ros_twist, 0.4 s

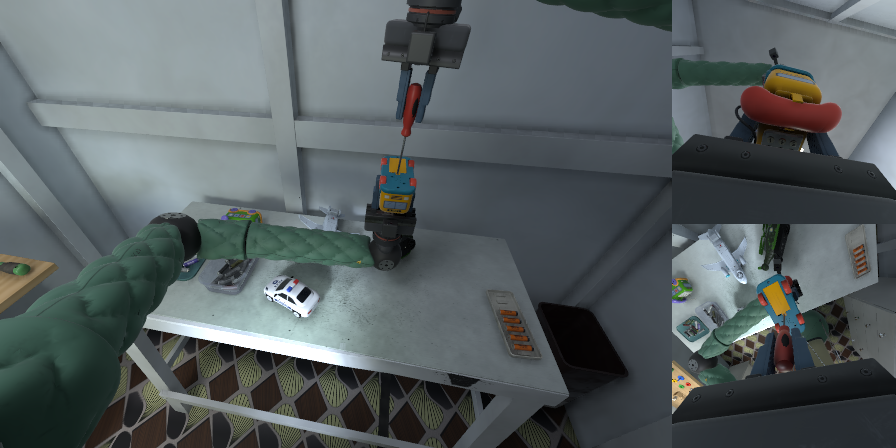R 631 -33 543, 1 4 -100, -22 -97 -4, 22. L 651 -28 395, -1 0 100, -1 100 0, 57. Base. Head 9 39. Camera 149 13 689, 76 13 -64, 16 -99 0

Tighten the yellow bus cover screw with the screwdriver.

right_twist: {linear: {x: -0.004, y: -0.006, z: 0.000}, angular: {x: 0.03, y: 0.08, z: -2.08}}
right_gripper: {position: 0.000}
left_twist: {linear: {x: 0.000, y: 0.000, z: 0.000}, angular: {x: 0.00, y: 0.00, z: 0.00}}
left_gripper: {position: 0.047}
cmd_vel: {linear: {x: 0.000, y: 0.000}, angular: {z: 0.000}}
head: {pan: 0.00, tilt: 0.00}
